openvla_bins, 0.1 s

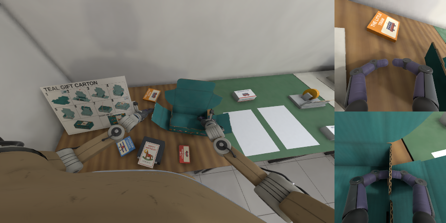R 257 42 753, 14 -26 95, 99 14 -10, 0, tips 0 -8 128, 0 6 130. L -129 -14 769, 29 -32 90, 92 -16 -35, 8, tips 0 12 130, 0 -12 130. Base. Head 14 55. Camera 658, 0 -57 -82

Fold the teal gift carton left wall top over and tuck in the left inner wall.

128 128 128 128 128 128 0 128 128 128 128 128 128 128 128 128 128 128 128 15 128 128 128 128 128 128 128 128 128 128 128
